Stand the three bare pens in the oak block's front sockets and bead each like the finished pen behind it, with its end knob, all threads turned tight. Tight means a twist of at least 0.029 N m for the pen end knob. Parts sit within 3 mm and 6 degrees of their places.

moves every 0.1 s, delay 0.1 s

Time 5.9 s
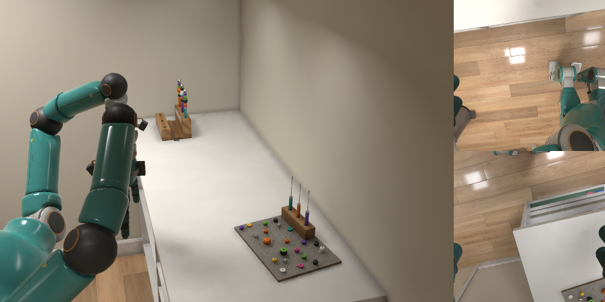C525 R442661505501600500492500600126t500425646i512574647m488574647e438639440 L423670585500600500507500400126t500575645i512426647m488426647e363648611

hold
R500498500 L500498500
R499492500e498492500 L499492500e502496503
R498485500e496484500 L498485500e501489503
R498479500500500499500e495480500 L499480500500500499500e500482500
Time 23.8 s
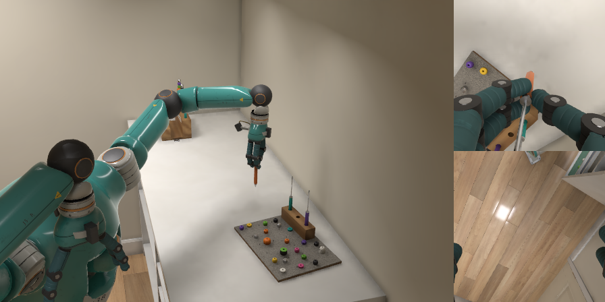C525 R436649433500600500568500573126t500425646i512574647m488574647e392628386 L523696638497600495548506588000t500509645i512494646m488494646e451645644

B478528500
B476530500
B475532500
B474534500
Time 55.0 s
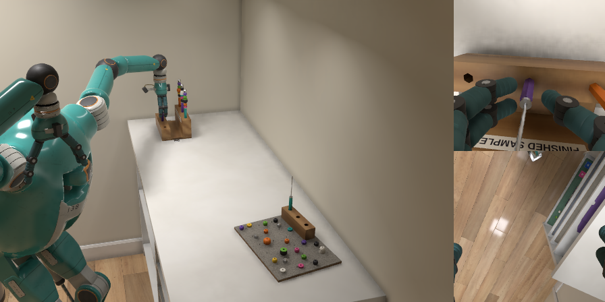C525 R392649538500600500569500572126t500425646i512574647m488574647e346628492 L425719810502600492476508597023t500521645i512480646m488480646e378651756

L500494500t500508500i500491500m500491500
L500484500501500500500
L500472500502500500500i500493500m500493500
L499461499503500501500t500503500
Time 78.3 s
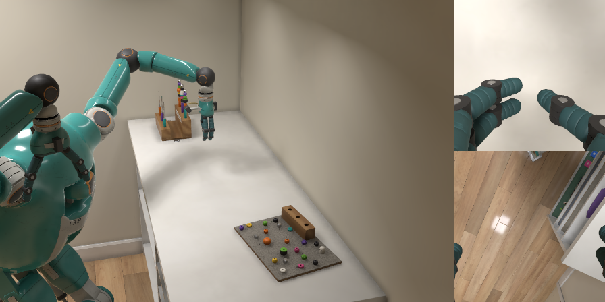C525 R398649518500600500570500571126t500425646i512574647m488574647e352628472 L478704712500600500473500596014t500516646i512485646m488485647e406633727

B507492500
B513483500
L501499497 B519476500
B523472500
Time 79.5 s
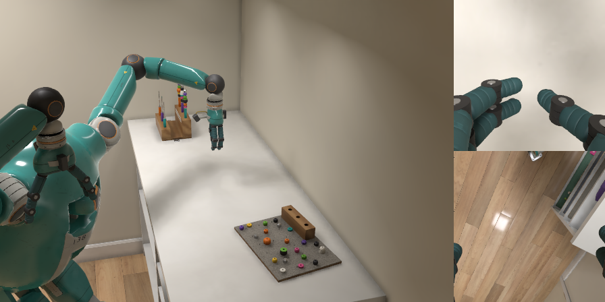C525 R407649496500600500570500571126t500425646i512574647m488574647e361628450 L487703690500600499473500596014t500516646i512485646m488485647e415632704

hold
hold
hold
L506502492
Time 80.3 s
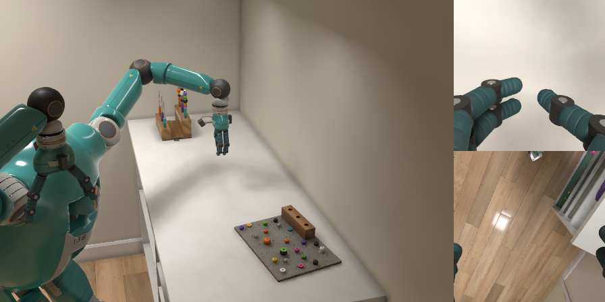C525 R407649496500600500570500571126t500425646i512574647m488574647e361628450 L494706680500600500473500596014t500516646i512485646m488485647e422637705

L529510457500499500500
L529511457500499500500
L529511457500499500500
L529511456500499500500e540529475
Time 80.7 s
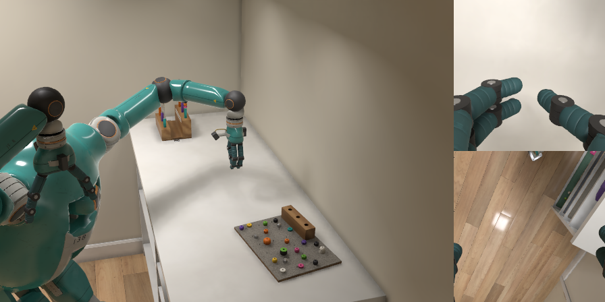C525 R407649496500600500570500571126t500425646i512574647m488574647e361628450 L506710662499600500471500596014t500516646i512485646m488485647e440653701

L528511456500499500500
L528511456
L529511456500499500500
L529511457
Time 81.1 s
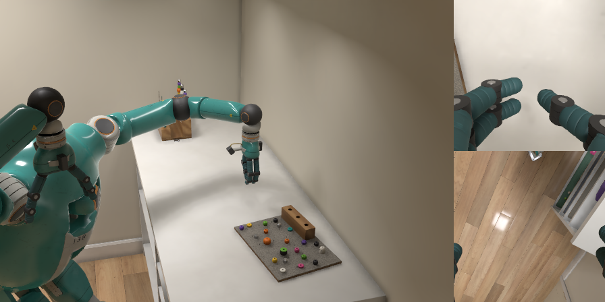C525 R407649496500600500570500571126t500425646i512574647m488574647e361628450 L519715642499600500470500596014t500516646i512485646m488485647e458665688

L528511457500499499500
L528511456
L528511458
L524517463500499500500
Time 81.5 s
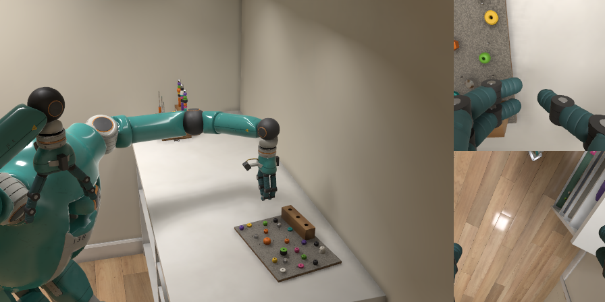C525 R407649496500600500570500571126t500425646i512574647m488574647e361628450 L532719623500600500469500595014t500516646i512485646m488485647e470671669

L518522471
L510522484
L504519495
L501511500
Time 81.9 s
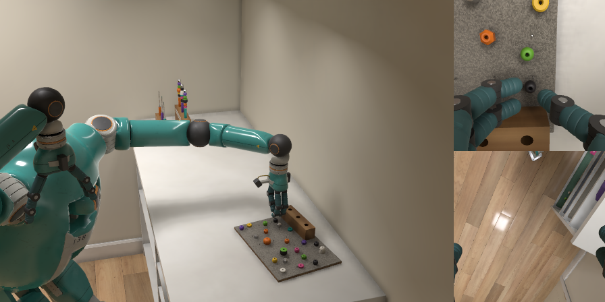C525 R407649496500600500570500571126t500425646i512574647m488574647e361628450 L539728613499600500468500595014t500516646i512485646m488485647e476674653

hold
hold
L500500500
L500501501
L502505503
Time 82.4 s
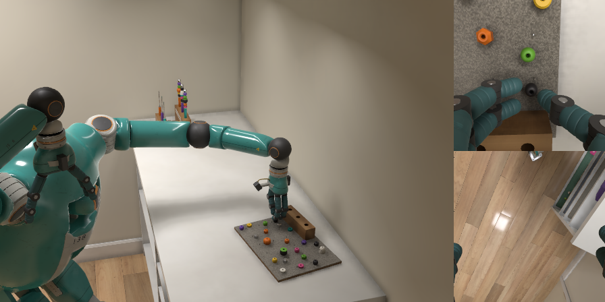C525 R407649496500600500570500571126t500425646i512574647m488574647e361628450 L539730613500600500468500595014t500516646i512485646m488485647e476676652

L503510505
L502514503
L500514501
L500509500
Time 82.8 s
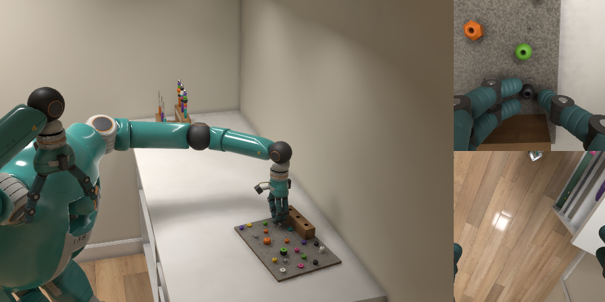C525 R407649496500600500570500571126t500425646i512574647m488574647e361628450 L540734614500600500468500595014t500516646i512485646m488485647e476677652

hold
L500504500
L500504500500500500500t500496500i500503500m500504500
Lt500495500i500504500m500505500
Li500504500
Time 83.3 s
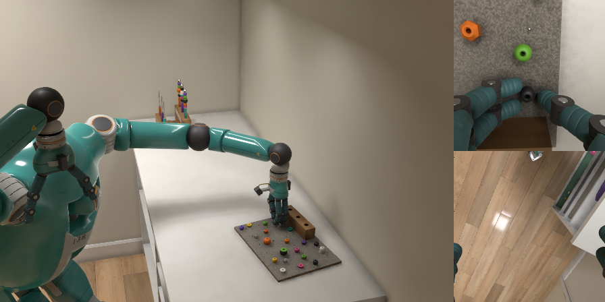C525 R407649496500600500570500571126t500425646i512574647m488574647e361628450 L540735614500600500468500595014t500516646i512485646m488485647e476678652

Lt500494500i500504501m500506500
Lt500494500i500504500m500505500
Li500505500m500505500
Lt500497499i500502500m500501500
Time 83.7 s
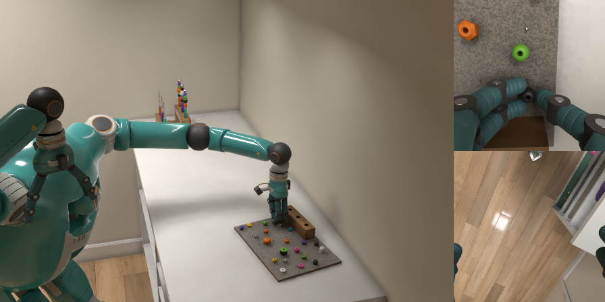C525 R407649496500600500570500571126t500425646i512574647m488574647e361628450 L540734615500600500468500595006t500514646i512489647m488491647e475678653

Lt500494497i500504498m500503498
Lt500492497i500505498m500504498
Lt500492497i500504498m500503498
Lm500503499
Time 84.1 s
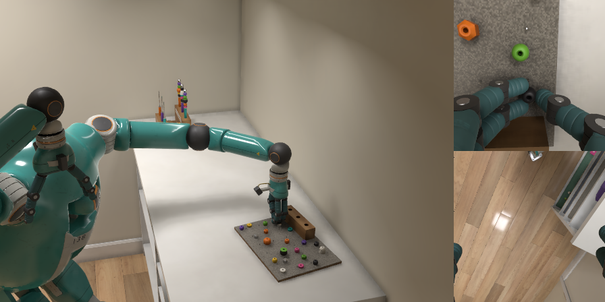C525 R407649496500600500570500571126t500425646i512574647m488574647e361628450 L540734615500600500468500595005t500514646i512491647m488492646e476678653

Lt500492497
hold
L500503498
L500495498
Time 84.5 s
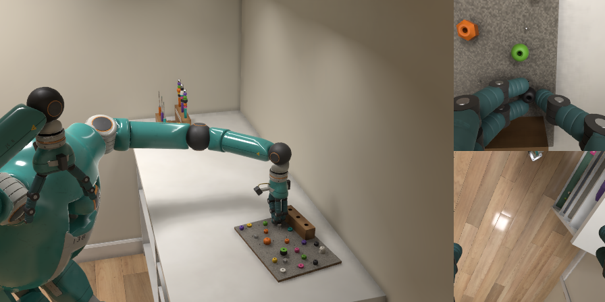C525 R407649496500600500570500571126t500425646i512574647m488574647e361628450 L540734615500600501468500595004t500513646i512491647m488492646e475678653

L501485498
L501469499
L498460502
L492460513500501500500
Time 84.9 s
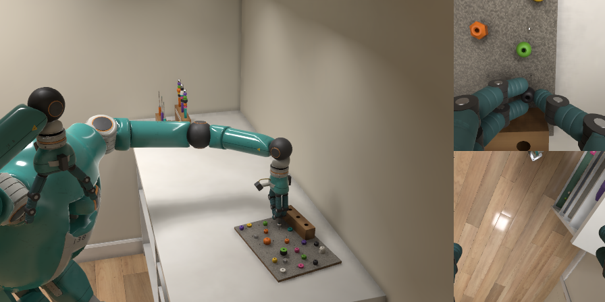C525 R407649496500600500570500571126t500425646i512574647m488574647e361628450 L540728614500600500468500595004t500512646i512490647m488492647e476675653

L486466526500502500500i500505498
L480478536500502500500
L477487543500502501500
L475491545500503501500
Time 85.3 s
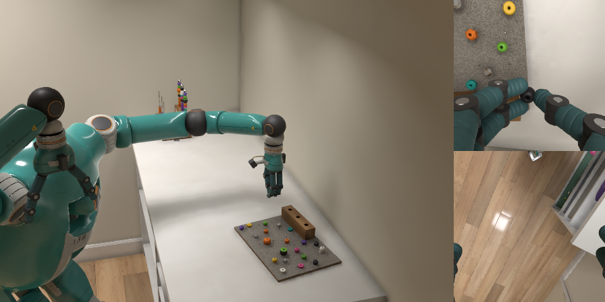C525 R407649496500600500570500571126t500425646i512574647m488574647e361628450 L534713624501600500470500595004t500512646i512490647m488492647e472668665

L475492545500503501500
L475492545500502501500
L475492545500503500500
L475491545500503500500
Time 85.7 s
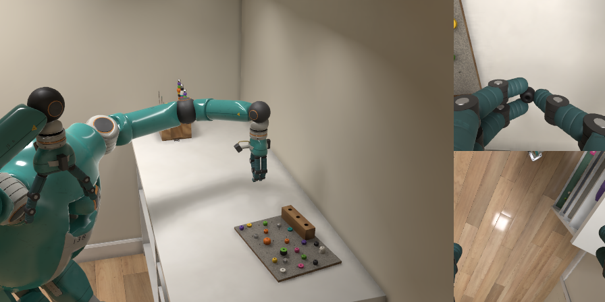C525 R407649496500600500570500571126t500425646i512574647m488574647e361628450 L523710644500600500474500597004t500512646i512490647m488492647e461665684

L475491545500503501500
L476492544500503501500
L475492545
L475491545501502500500
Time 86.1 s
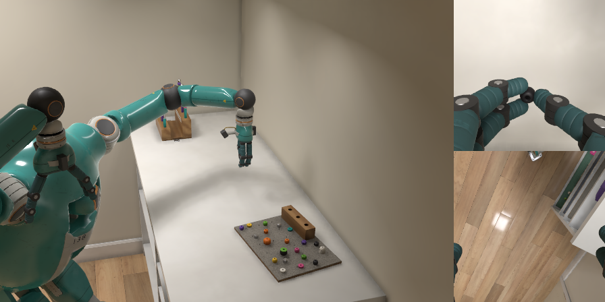C525 R407649496500600500570500571126t500425646i512574647m488574647e361628450 L512706664499600500479500598004t500512646i512490647m488492647e446657698

L476491544501503501500
L478493541500503501500
L480494536500502500500
L485495527
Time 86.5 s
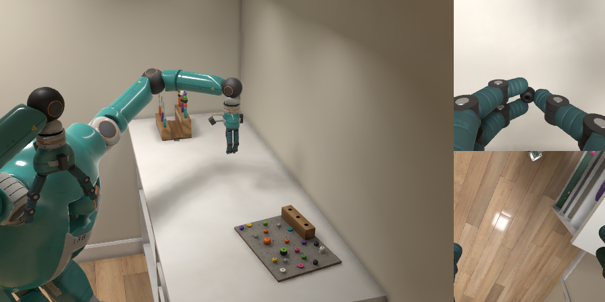C525 R407649496500600500570500571126t500425646i512574647m488574647e361628450 L501703683499600501482499598004t500512646i512490647m488492647e430644704

L490496518500501500500
L495499509
L499500503
hold
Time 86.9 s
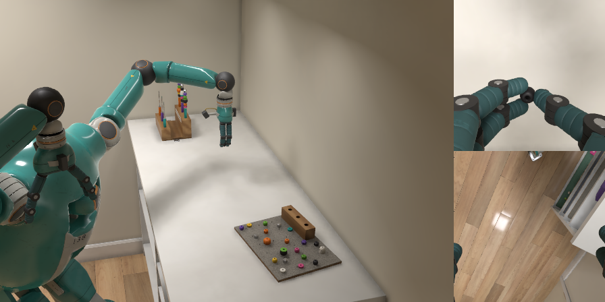C525 R407649496500600500570500571126t500425646i512574647m488574647e361628450 L496701692499600501483499599004t500512646i512490647m488492647e423638704

hold
hold
B498503500
B494508500
B489513500
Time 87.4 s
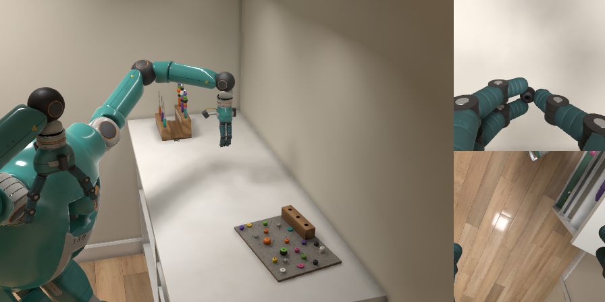C525 R407649496500600500570500571126t500425646i512574647m488574647e361628450 L496701692499600501483499599004t500512646i512490647m488492647e423638705

B485518501
B481523501
B478528500
B475531500
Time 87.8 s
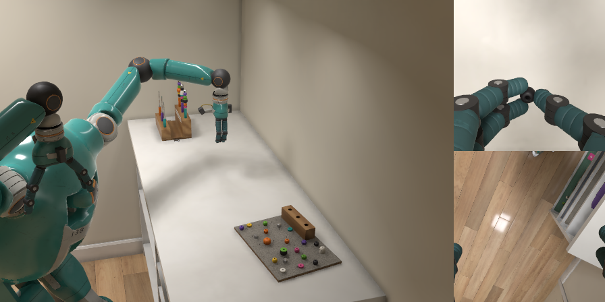C525 R403649507500600500570500571126t500425646i512574647m488574647e358628459 L491701703499600501483499599004t500512646i512490647m488492647e419638714

B474533501
B472535501
B471536501
B471536501
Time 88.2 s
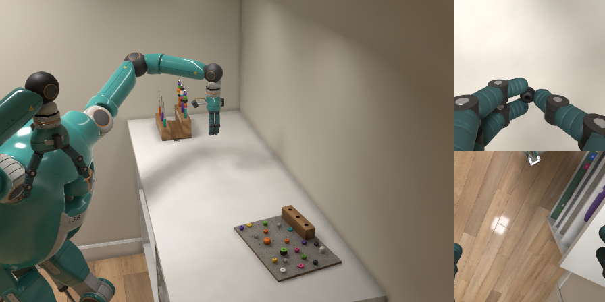C525 R396649525500600500570500572126t500425646i512574647m488574647e351628476 L484701721499600501483499599004t500512646i512490647m488492647e412638731

B472535501
Lt500494498i500506498m500505498 B473533500
B475531500
B478528501
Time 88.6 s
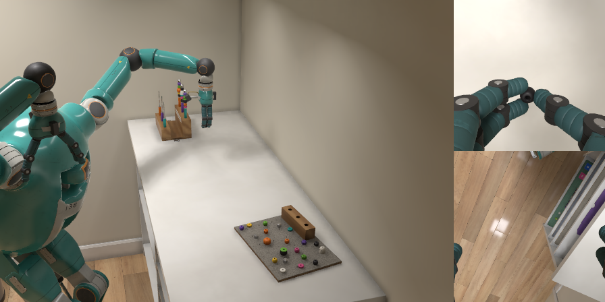C525 R388649543500600500570500572126t500425646i512574647m488574647e344628495 L476702739499600501483499599004t500512646i512491647m488492647e404638750

B481524501
B484520500
B488515500
B492510500
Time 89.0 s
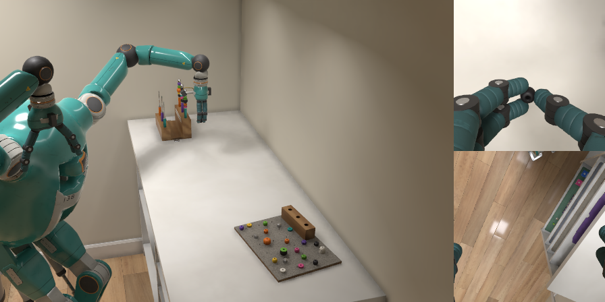C525 R383649555500600500570500572126t500425646i512574647m488574647e339628508 L471702752499600501483499598004t500512646i512491647m488492647e399638763

hold
hold
hold
hold
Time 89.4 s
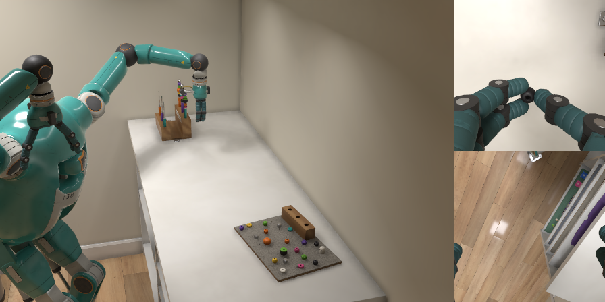C525 R383649557500600500570500572126t500425646i512574647m488574647e337628511 L470702753499600501483499598004t500512646i512491647m488492647e397638766

hold
L493497508500501500500
L485493515500502500500
L476488523500503500500
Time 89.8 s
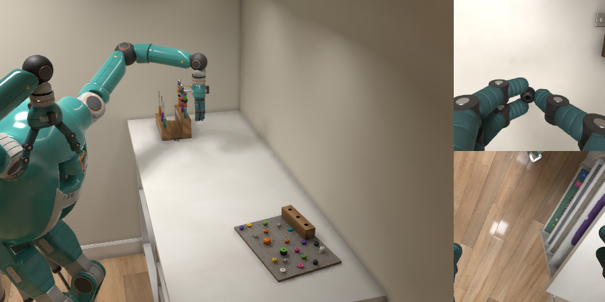C525 R383649557500600500570500572126t500425646i512574647m488574647e337628510 L468701756499600501484499599004t500512646i512491647m488492647e396637766

L469486530500504501500
L466484534501505501500
L465484535501505501500
L464484536500505501500e468488497
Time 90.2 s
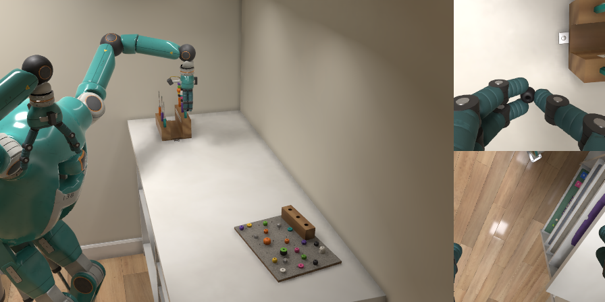C525 R383649557500600500570500572126t500425646i512574647m488574647e337628510 L455695769498600501490498599004t500512646i512491647m488492647e384627764

L464485537500505501500e471493498
L466487540500505501500e476495498
L469491542500505501500e482498499
L472495544501505501500e489502501
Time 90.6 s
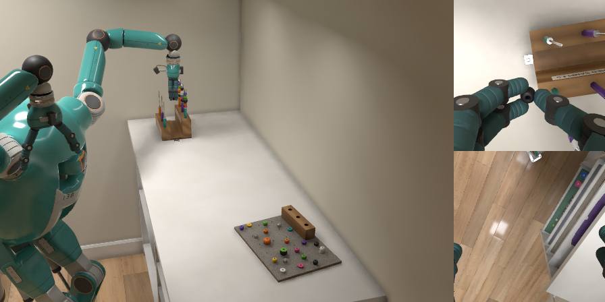C525 R383649557500600500570500572126t500425646i512574647m488574647e337628510 L439688785497600501497499600004t500512646i512491647m488492647e371623762

L475499547501505501500
L478503549501505501500
L480505548500505501500
L482505545500504501500
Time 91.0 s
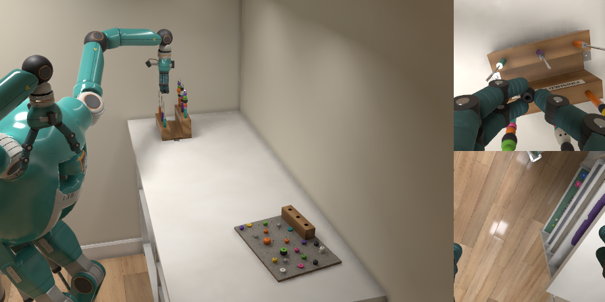C525 R383649557500600500570500572126t500425646i512574647m488574647e337628510 L428689806496600502505498600004t500512646i512491647m488492647e368625763

L484504540501504501500
L488503529
L492502519501502500500
L496501510
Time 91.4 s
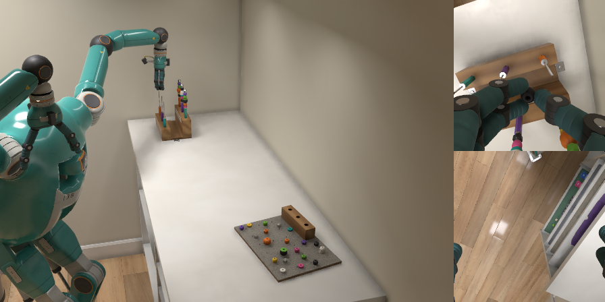C525 R383649557500600500570500572126t500425646i512574647m488574647e337628510 L422690821495600502509499600004t500512646i512491647m488492647e373630766

hold
L501500500
hold
L500500501
L498501506499500500500
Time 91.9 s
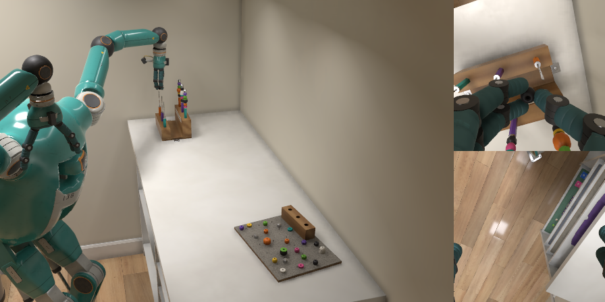C525 R383649557500600500570500572126t500425646i512574647m488574647e337628510 L421690823495600502510498599004t500512646i512491647m488492647e373630767

L496501510497500499500
L496502510497500498500
L497504508498500499500
L498505505
